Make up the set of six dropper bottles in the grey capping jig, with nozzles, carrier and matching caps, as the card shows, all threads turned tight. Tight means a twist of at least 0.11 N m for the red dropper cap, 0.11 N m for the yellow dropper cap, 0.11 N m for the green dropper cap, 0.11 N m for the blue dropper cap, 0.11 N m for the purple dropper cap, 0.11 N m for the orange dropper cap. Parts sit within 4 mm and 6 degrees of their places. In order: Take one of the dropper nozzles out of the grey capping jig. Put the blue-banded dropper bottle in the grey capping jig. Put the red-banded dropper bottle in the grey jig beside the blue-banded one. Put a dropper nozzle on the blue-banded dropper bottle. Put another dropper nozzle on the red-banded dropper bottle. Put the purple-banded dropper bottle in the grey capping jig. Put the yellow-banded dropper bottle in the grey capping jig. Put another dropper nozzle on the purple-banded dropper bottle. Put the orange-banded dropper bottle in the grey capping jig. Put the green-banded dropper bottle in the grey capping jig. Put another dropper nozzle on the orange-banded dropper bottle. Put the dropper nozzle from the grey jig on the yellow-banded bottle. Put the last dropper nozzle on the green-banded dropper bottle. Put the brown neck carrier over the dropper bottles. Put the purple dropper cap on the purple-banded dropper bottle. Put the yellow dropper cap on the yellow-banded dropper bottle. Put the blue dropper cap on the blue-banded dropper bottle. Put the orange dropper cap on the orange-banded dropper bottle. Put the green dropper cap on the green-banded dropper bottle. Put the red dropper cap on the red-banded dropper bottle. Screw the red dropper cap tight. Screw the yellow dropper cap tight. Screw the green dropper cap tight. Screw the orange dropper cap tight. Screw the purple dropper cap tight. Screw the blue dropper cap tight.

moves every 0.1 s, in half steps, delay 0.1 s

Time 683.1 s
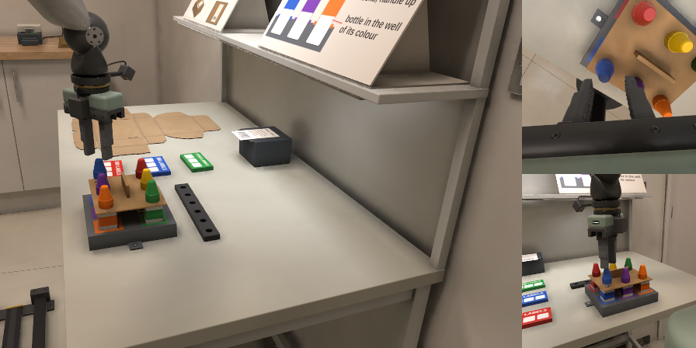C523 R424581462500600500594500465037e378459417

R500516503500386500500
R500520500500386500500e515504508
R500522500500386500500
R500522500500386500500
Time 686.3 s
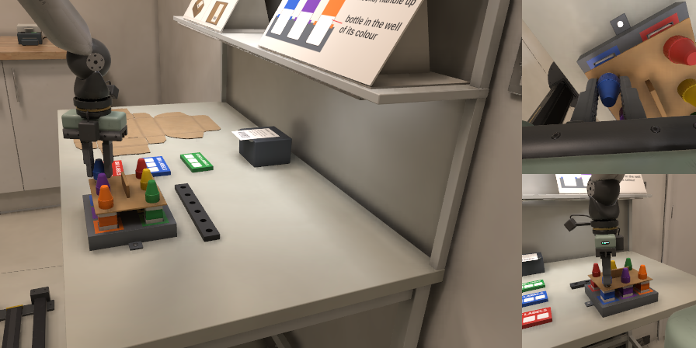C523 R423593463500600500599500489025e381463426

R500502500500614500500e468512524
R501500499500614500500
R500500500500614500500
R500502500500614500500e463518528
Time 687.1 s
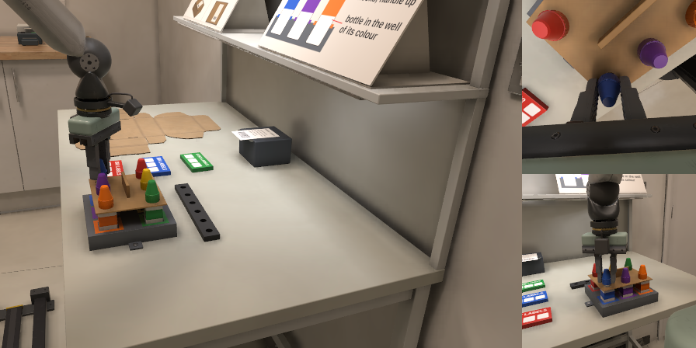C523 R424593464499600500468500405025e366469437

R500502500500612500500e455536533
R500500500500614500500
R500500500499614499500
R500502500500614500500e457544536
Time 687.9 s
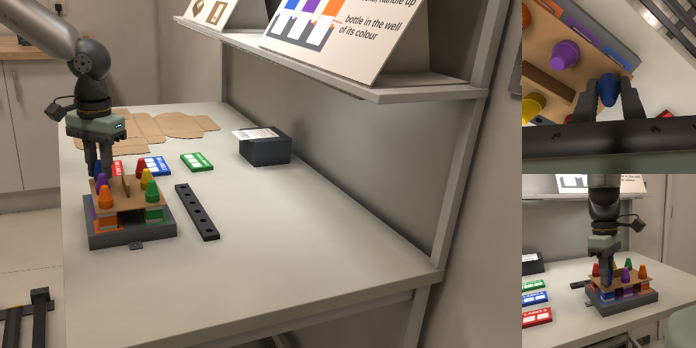C523 R424593463500600500413500550025e348487452

R500502500500602500500e466560531
R500502500500568500500
hold
R500500500500504500500
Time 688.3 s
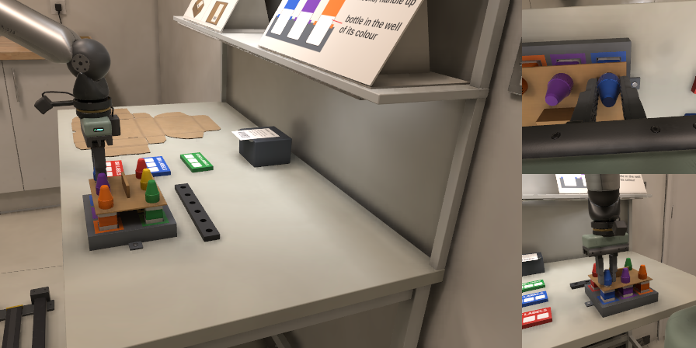C523 R424593463500600500458500591025e341498457

hold
hold
R500500500500500500512
hold
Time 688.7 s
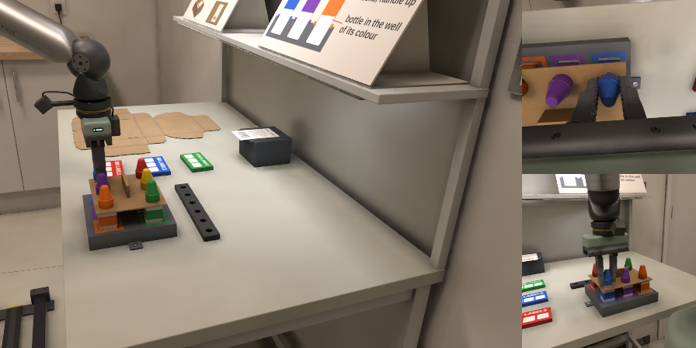C523 R424593463500600500459500591025e341498458

R500500500500496500500
R500500500500460500500
R500500500500414500500e519466483
R500500500500390500500
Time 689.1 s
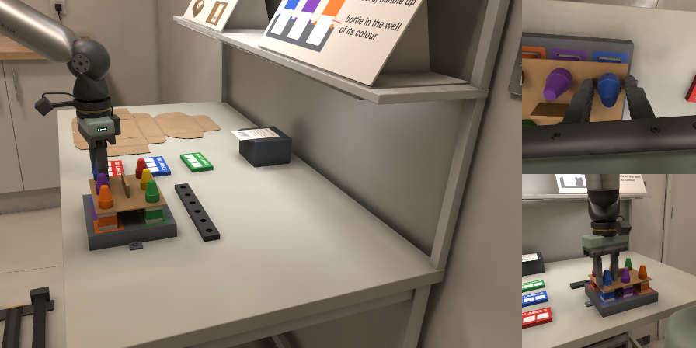C523 R424593463500600500439500580037e342496457

R500500500500386500500e529454476
R500500500500386500500
R500500500500386500500
R500498500500386500500e537456469
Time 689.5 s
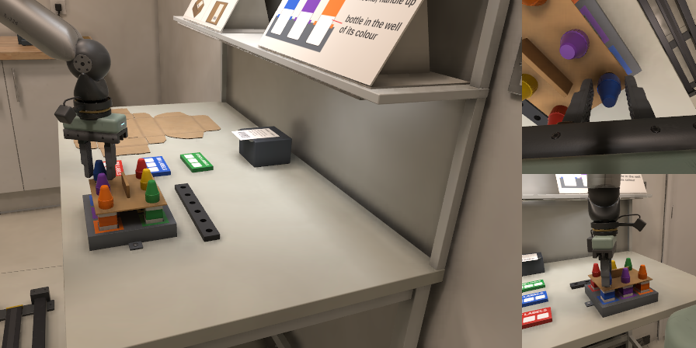C523 R424593463500600500400500504037e348486451

R500498500500386500500
R500500500500386500500
R500500500500386500500e543464469
R500500500500386500500
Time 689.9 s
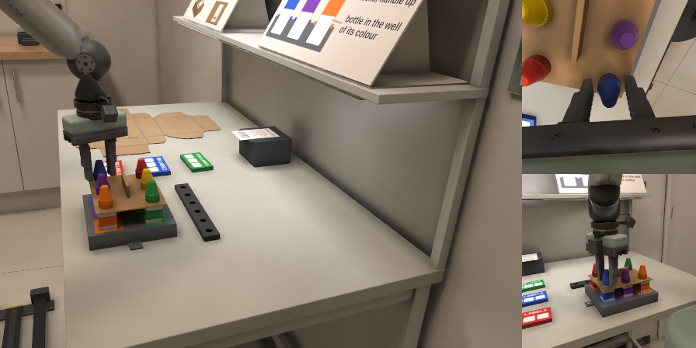C523 R424593463500600500426500432037e357476444

R500500500499386501500
R500500500499386501500e540476472
R500500500500386500500
R499498499500388500500
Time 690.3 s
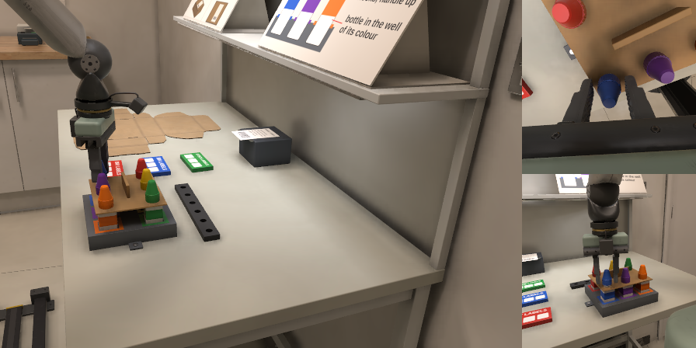C523 R424593464500600500517500401037e367469437

R501498499500388500500e535482473
R500500500500386500500
R500500500500386500500
R500500500500386500500e529490479
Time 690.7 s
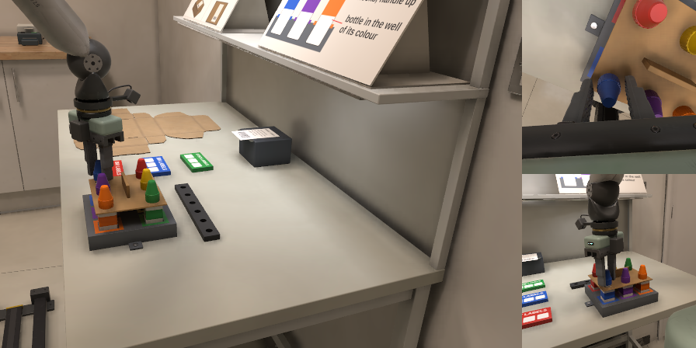C523 R424593463500600500587500451037e375465431

R500500500500386500500
R500500500500386500500
R500500500500388500500
R500500500500388500500e520496487
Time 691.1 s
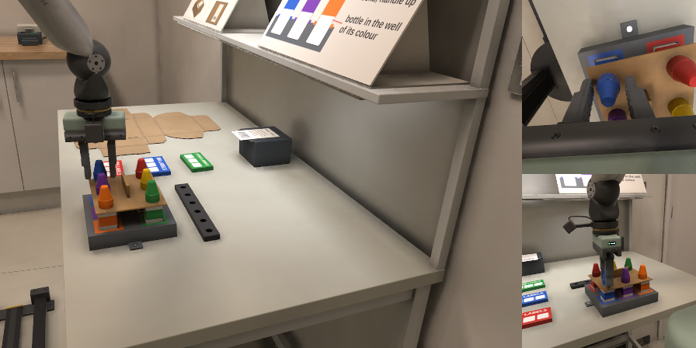C523 R424593463500600500593500536037e382463426

R500500500500386500500
R500500500500386500500
R500500500500386500500
R500500500500386500500
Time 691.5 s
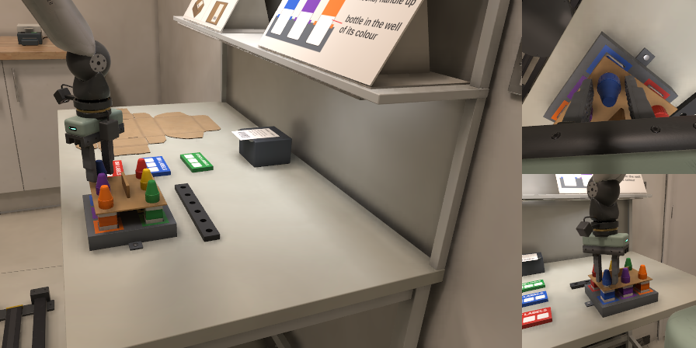C523 R424593463500600500531500595037e388462423

R500500500500388500500e516498491
R500500500500386500500
R499500501500390500500
R500500500500426500500
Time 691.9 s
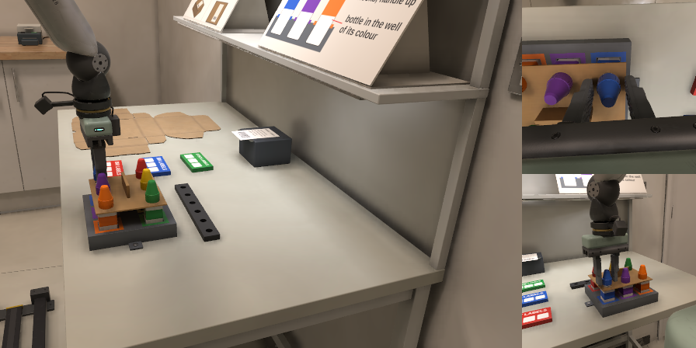C523 R424593464500600500446500584037e392461420

R500500500500472500500
hold
hold
R500500500500500500485
hold
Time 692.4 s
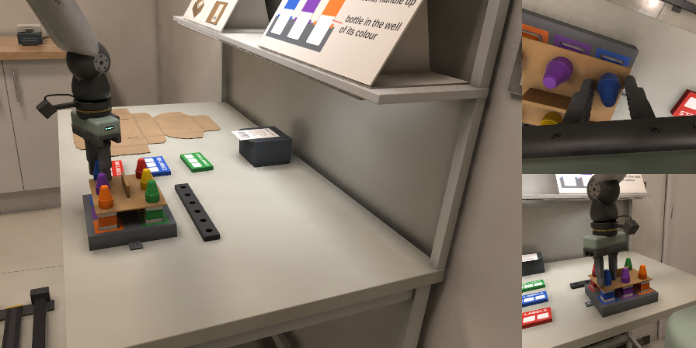C523 R424593464500600500428500570037e394461419

hold
R500500500500502500494
R500500500500520500500
R500500500500564500500
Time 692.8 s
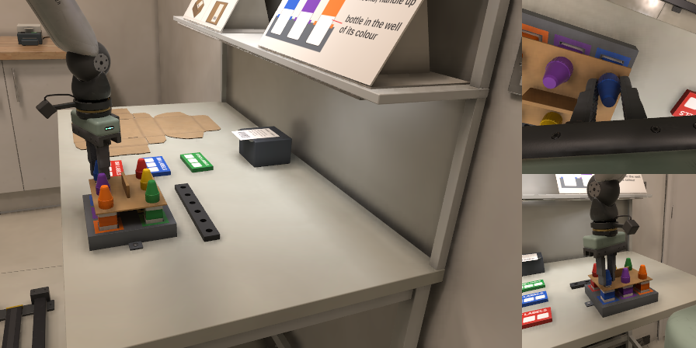C523 R424593464500600500429500570025e394461419

R500500500500600500500
R500500500500612500500
R500500500500614500500
R500500500500614500500
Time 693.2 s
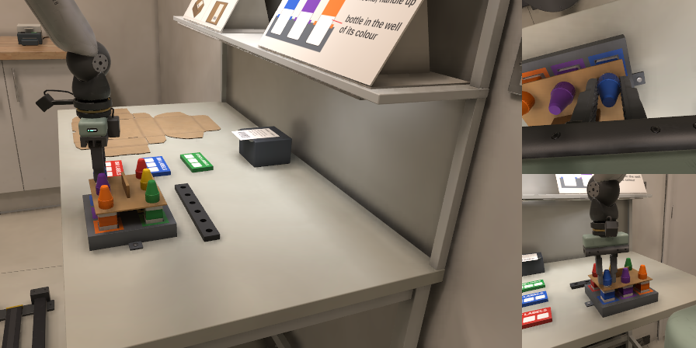C523 R424593463500600500476500597025e391462421

R500500500500614500500
R500500500500614500500
R500500500500614500500e475504517
R500500500500614500500
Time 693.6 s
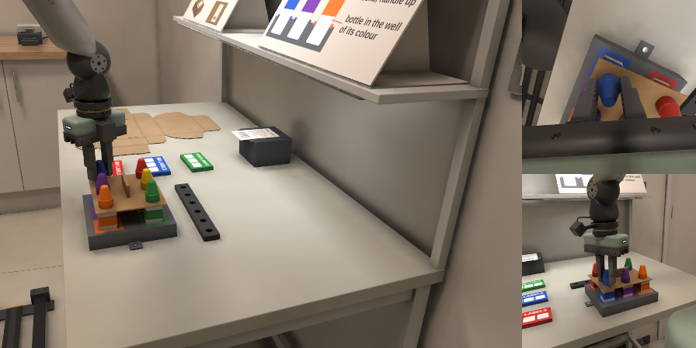C523 R424593463500600500568500573025e388462423

R500500500500614500500
R500502500500614500500
R500502500500614500500e468510521
R500500500500614500500
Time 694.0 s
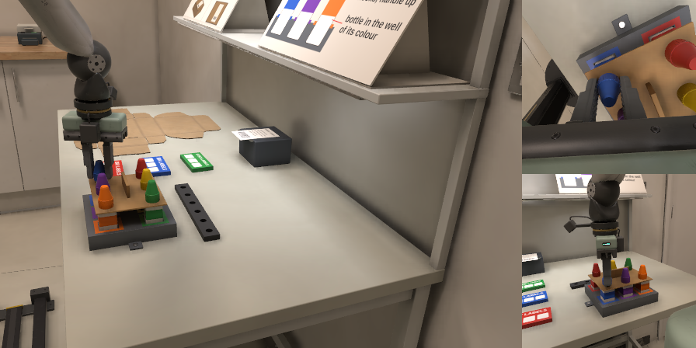C523 R424593463500600500600500493025e382463427

R500500500499614499500
R500500500500614500500
R500500500500614500500e465514527
R500502500500614500500
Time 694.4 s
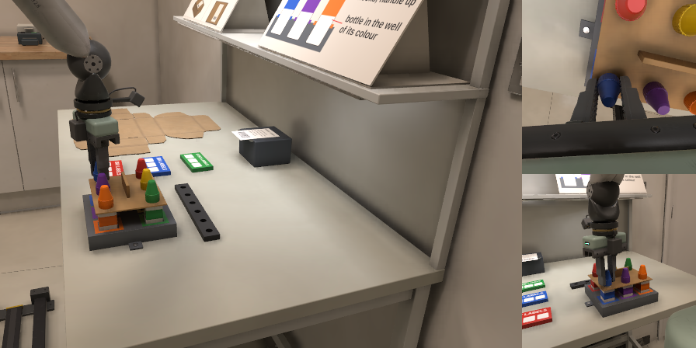C523 R423593463500600500557500418025e375465431

R500502500499612499500
R500500500500612500500e457524531
R500500500500614500500
R500500500500614500500
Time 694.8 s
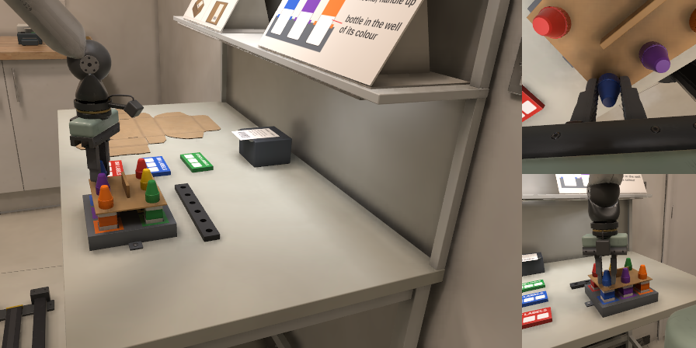C523 R424594463500600500473500404025e366470438

R500502500500614500500e456534532
R500502500500614500500
R500500500500614500500
R500500500500614500500e457544533
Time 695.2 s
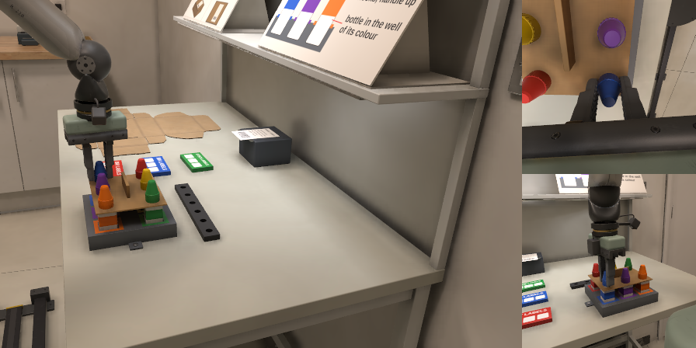C523 R424594464500600500408500460025e357477445

R500500500500614500500
R500502500500614500500
R500502500500612500500e466550531
R500500500500608500500e460564536
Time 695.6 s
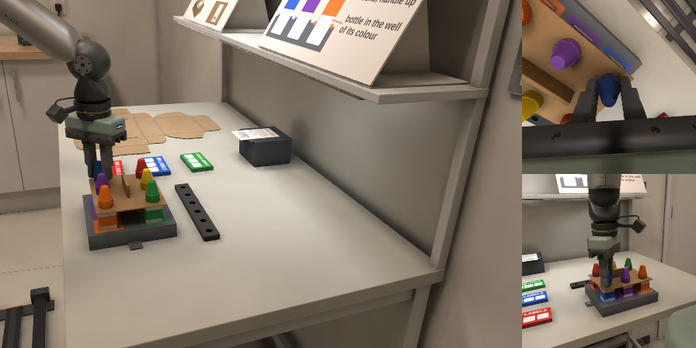C523 R424594463500600501411500546025e348487452

R500500500500594500500
R500500500500554500500
R500500500500518500500
hold
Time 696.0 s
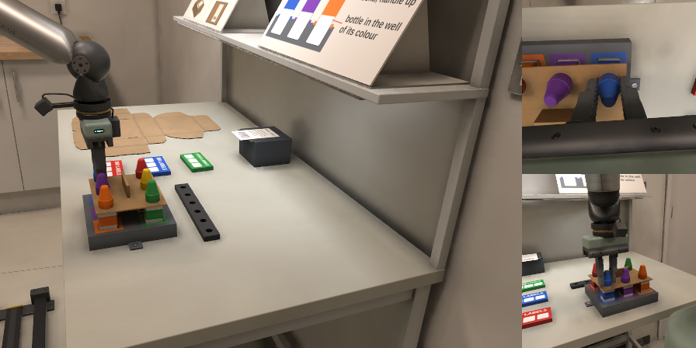C523 R424594463500600500457500590025e342497457

hold
R500500500500498500512
hold
hold
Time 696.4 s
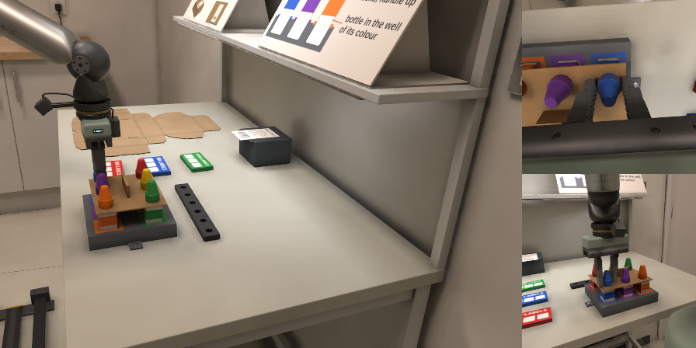C523 R424594463501600500458500591037e341497457

hold
R500500500500490500500
R500500500500448500500e512484492
R500500500500408500500
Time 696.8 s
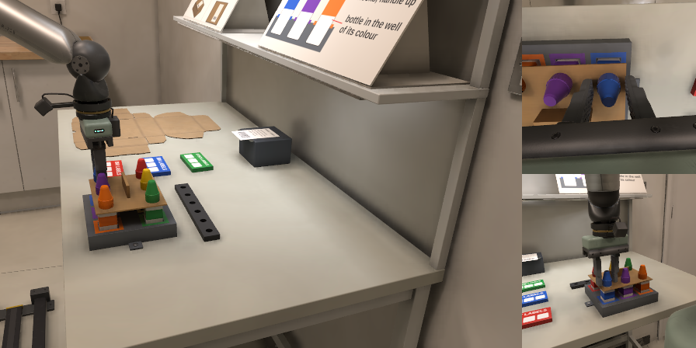C523 R424594464500600500450500587037e342496457

R500500500500392500500
R500500500500388500500e531456475
R500500500500388500500
R500500500500388500500
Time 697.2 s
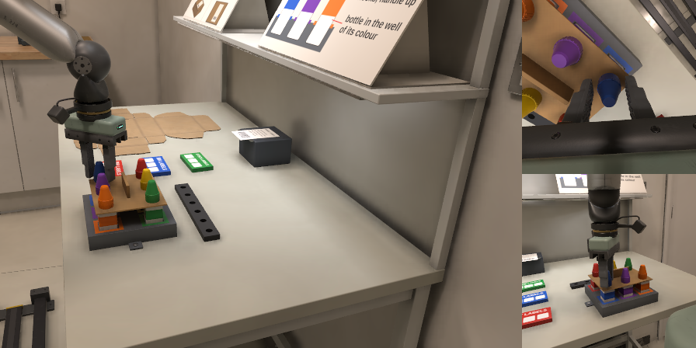C523 R424594463500600500405500532037e347487452

R500500500500388500500e537460472
R500500500500390500500
R500498500500390500500
R501498499500388500500
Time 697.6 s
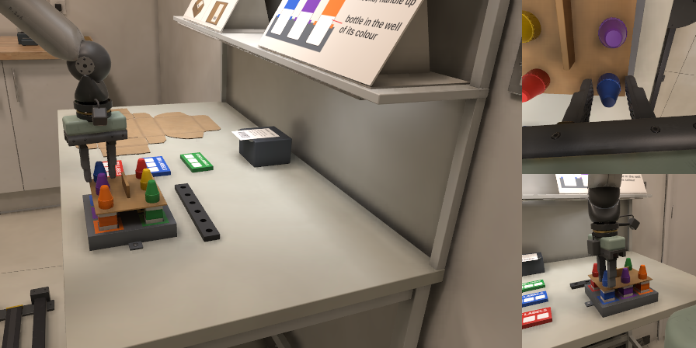C523 R423594463500600500421500439037e356478446

R500500500500388500500e540470472
R500500500500390500500
R500500500500390500500
R500500500500388500500
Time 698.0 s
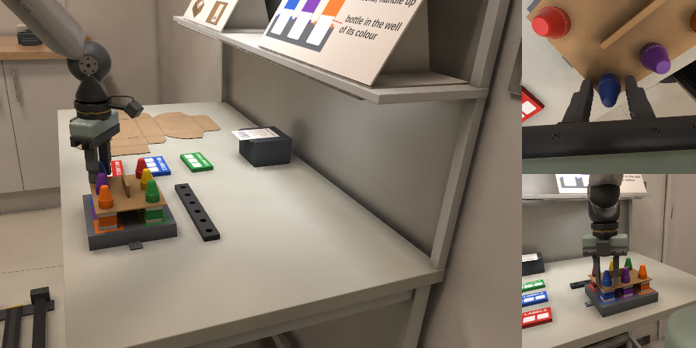C523 R424594463500600500495500400037e366470439

R500500500500388500500e534484475
R500500500500390500500
R500500500500390500500
R500498500500388500500
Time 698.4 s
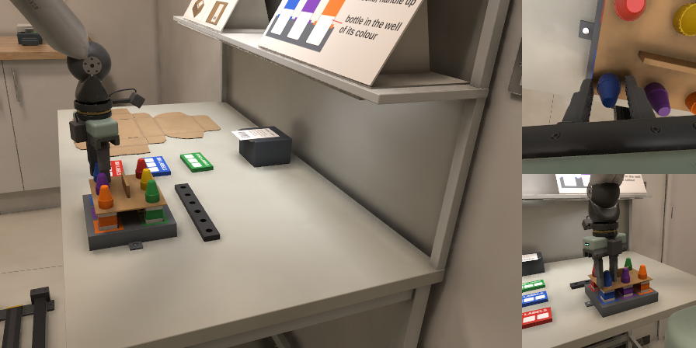C523 R424594463500600500573500432037e374466432

R500500500500388500500e525490483
R500500500500390500500
R500500500499390499500
R501500499500390500500
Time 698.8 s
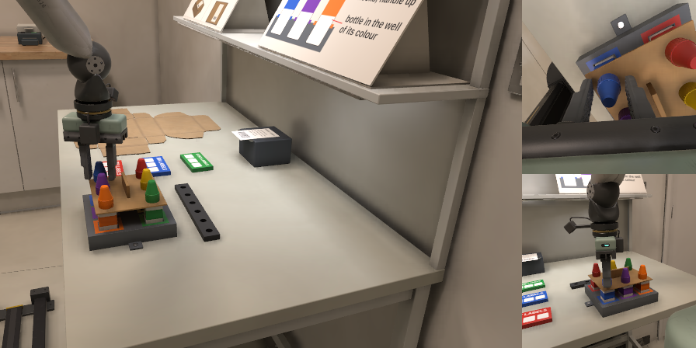C523 R424594463500600500599500512037e381464428

R500500500500390500500
R500500500500388500500e520496487
R500500500500388500500
R500500500500390500500
